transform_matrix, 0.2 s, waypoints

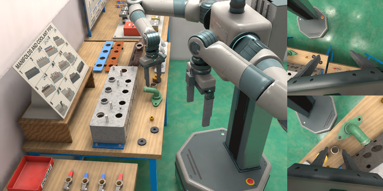R 397 -166 39, 0 0 -100, 93 36 -1, 60. L 354 401 289, 0 0 -100, -7 100 0, 128. Base. Camera 659 1167 970, -12 -79 -60, -98 18 -4
right matrix: -0.361 0.933 -0.004 0.397 0.933 0.361 -0.005 -0.166 -0.003 -0.006 -1.000 0.039; gripper: 0.060
left matrix: -0.998 -0.070 -0.001 0.354 -0.070 0.998 0.002 0.401 0.001 0.002 -1.000 0.289; gripper: 0.128
base: 0.000 0.000 0.000

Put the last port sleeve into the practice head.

right matrix: -0.361 0.933 -0.002 0.396 0.933 0.361 -0.003 -0.167 -0.002 -0.003 -1.000 0.024
left matrix: -0.998 -0.070 -0.001 0.354 -0.070 0.998 0.003 0.401 0.001 0.003 -1.000 0.289
